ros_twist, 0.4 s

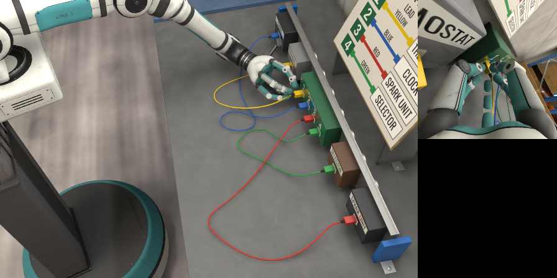R 781 -210 58, 38 -92 -15, -92 -38 3, 26, tips 0 -20 147, 19 -6 147, 11 17 147, -12 19 147, -19 -6 147. Base. Camera 231 -938 1016, 21 56 -80, 90 -43 -7

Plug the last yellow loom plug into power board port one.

twist: {linear: {x: -0.054, y: 0.063, z: 0.066}, angular: {x: 0.00, y: 0.00, z: 0.00}}
gripper: {position: 0.028}
thumb: {thumb_x: 0.000, thumb_y: -0.007, thumb_z: 0.001}
index: {index_x: 0.005, index_y: 0.000, index_z: -0.001}
middle: {middle_x: 0.005, middle_y: 0.006, middle_z: 0.000}
ring: {ring_x: -0.005, ring_y: -0.002, ring_z: -0.001}
little: {little_x: -0.006, little_y: -0.001, little_z: -0.001}
cmd_vel: {linear: {x: 0.000, y: 0.000}, angular: {z: 0.000}}
